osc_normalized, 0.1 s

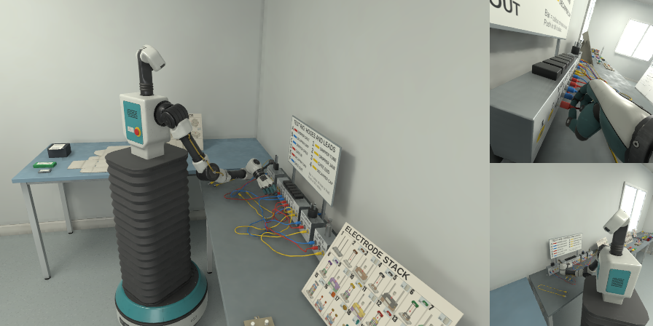R 390 -544 42, 11 -53 -84, -63 -69 35, 0, tips 16 40 103, 19 53 107, 6 45 63, -10 43 56, -22 42 51. Base. Camera -958 -1331 846, 74 56 -37, 61 -79 4

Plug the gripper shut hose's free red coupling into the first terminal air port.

[-0.004, 0.003, -0.001, -0.002, -0.001, 0.010, 0.99, -0.006, -0.016, 0.014, -0.003, 0.016, 0.012, 0.000, 0.000, 0.000, 0.000, -0.004, 0.007, 0.000, 0.000, 0.000, 0.000, 0.000, 0.000]
